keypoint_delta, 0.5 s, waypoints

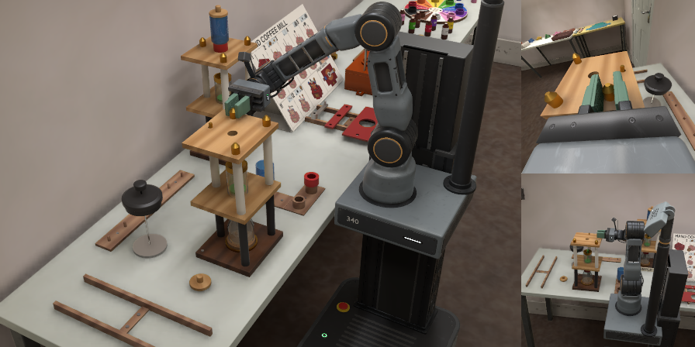R -88 797 1445, -50 2 -87, -87 2 50, 19. Base. Camera 2006, -1 57 82, 100 3 0

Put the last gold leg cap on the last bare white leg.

R500501500515499492485500508
